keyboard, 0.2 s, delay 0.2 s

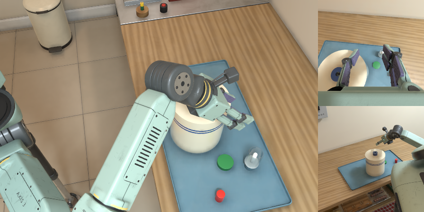R 177 628 440, 66 71 22, 32 0 -95, 63. Camera 853, -1 81 58, 100 1 0

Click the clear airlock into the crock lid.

> d21 f35 s16
